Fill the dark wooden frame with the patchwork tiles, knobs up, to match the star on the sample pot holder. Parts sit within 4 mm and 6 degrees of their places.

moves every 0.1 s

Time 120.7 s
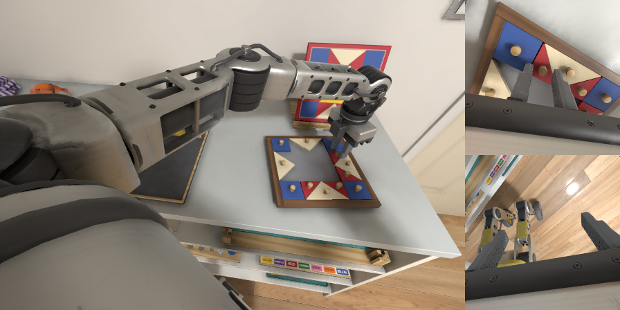C547 R595551229500600500578500437110e604508158 L578603348514599504528500404029e502538327 E539547

L465483498500502500500
L451488498499503500500e447484528
L442493497499503501500
L438497495499504501500
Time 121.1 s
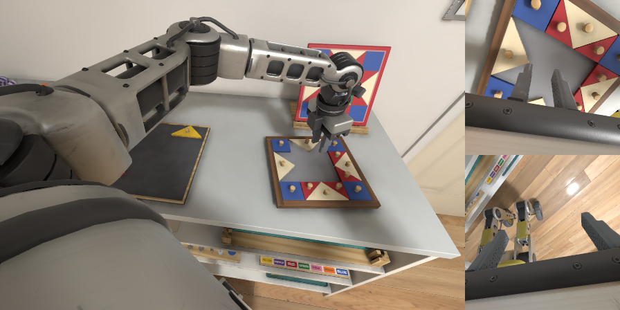C547 R595552229500600500578500437110e605508158 L559598347514599504524501403029e480532338 E539547

L436500495499504500500
L435500496500504500500
L435501496500504501500
L435501496499504501500
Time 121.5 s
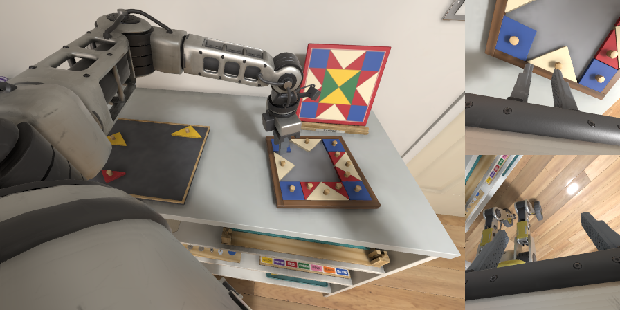C547 R595552229500600500578500437110e605508158 L534597345514599504519501402029e452530341 E539547

L435500496499504501500
L435500496499503501500
L435500496499503501500
L435501496500504501500
